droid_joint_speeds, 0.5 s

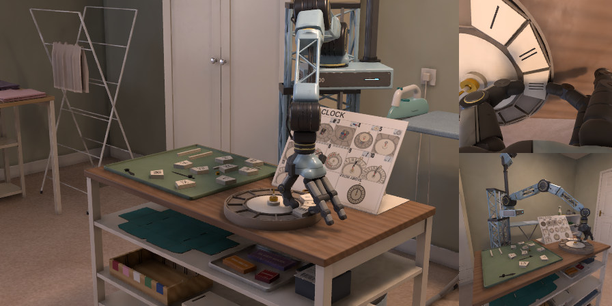R joints 20 71 7 59 -8 50 -54, 896 -244 38, 2 1 -100, 75 66 2, 37, tips 0 -32 156, 30 115 165, 0 29 158, -30 114 165. Torso joints 628. Base. Camera 2711 -592 708, -96 7 -26, 7 100 0

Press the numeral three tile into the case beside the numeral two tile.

[0.00, -0.07, 0.00, 0.05, 0.00, 0.02, 0.00, 0.75, 0.000, -0.007, -0.002, 0.000, 0.000, 0.000, 0.000, 0.009, -0.003, 0.000, 0.000, 0.000, 0.000, 0.000, 0.000, 0.000]
